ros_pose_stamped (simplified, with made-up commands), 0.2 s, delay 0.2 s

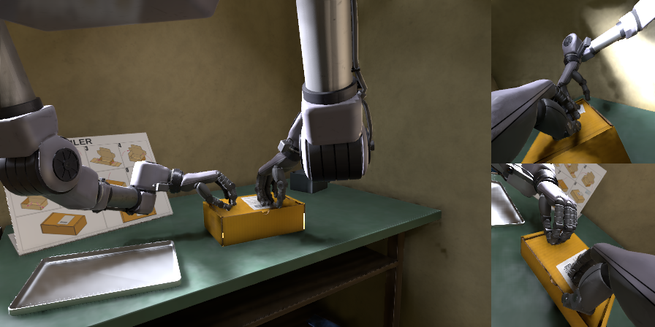R 507 -125 861, -13 -1 -99, 55 83 -8, 31, tips 15 23 124, 23 70 125, 5 68 124, -13 70 122, -33 71 109. L 474 -16 862, 11 -63 -77, -44 66 -61, 2, tips 15 -40 124, 21 -56 125, 5 -57 125, -12 -57 122, -30 -58 109. Base. Camera -316 -226 1109, 97 20 -17, 20 -98 -3
right_pose: {position: {x: 0.5074, y: -0.1245, z: 0.8609}, orientation: {x: -0.288, y: -0.955, z: 0.025, w: 0.060}}
right_gripper: {position: 0.0307}
right_thumb: {thumb_x: 0.0149, thumb_y: 0.0233, thumb_z: 0.1240}
right_index: {index_x: 0.0225, index_y: 0.0699, index_z: 0.1253}
right_middle: {middle_x: 0.0050, middle_y: 0.0680, middle_z: 0.1242}
right_ring: {ring_x: -0.0129, ring_y: 0.0703, ring_z: 0.1215}
right_little: {little_x: -0.0331, little_y: 0.0711, little_z: 0.1095}
left_pose: {position: {x: 0.4738, y: -0.0161, z: 0.8620}, orientation: {x: 0.231, y: -0.911, z: 0.340, w: 0.028}}
left_gripper: {position: 0.0019}
left_thumb: {thumb_x: 0.0150, thumb_y: -0.0396, thumb_z: 0.1240}
left_index: {index_x: 0.0213, index_y: -0.0564, index_z: 0.1251}
left_middle: {middle_x: 0.0050, middle_y: -0.0566, middle_z: 0.1252}
left_ring: {ring_x: -0.0116, ring_y: -0.0568, ring_z: 0.1220}
left_little: {little_x: -0.0304, little_y: -0.0583, little_z: 0.1089}
base: {forward: 0.0000, left: 0.0000, turn_left: 0.000}

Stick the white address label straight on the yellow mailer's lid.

right_pose: {position: {x: 0.5535, y: -0.1016, z: 0.8613}, orientation: {x: -0.289, y: -0.955, z: 0.026, w: 0.061}}
right_gripper: {position: 0.0316}
right_thumb: {thumb_x: 0.0150, thumb_y: 0.0227, thumb_z: 0.1239}
right_index: {index_x: 0.0227, index_y: 0.0694, index_z: 0.1252}
right_middle: {middle_x: 0.0050, middle_y: 0.0715, middle_z: 0.1260}
right_ring: {ring_x: -0.0131, ring_y: 0.0697, ring_z: 0.1215}
right_little: {little_x: -0.0327, little_y: 0.0713, little_z: 0.1095}
left_pose: {position: {x: 0.4735, y: -0.0162, z: 0.8586}, orientation: {x: 0.232, y: -0.912, z: 0.338, w: 0.028}}
left_gripper: {position: 0.0149}
left_thumb: {thumb_x: 0.0122, thumb_y: -0.0262, thumb_z: 0.1263}
left_index: {index_x: 0.0212, index_y: -0.0565, index_z: 0.1251}
left_middle: {middle_x: 0.0050, middle_y: -0.0570, middle_z: 0.1252}
left_ring: {ring_x: -0.0112, ring_y: -0.0568, ring_z: 0.1221}
base: {forward: 0.0001, left: -0.0002, turn_left: 0.000}
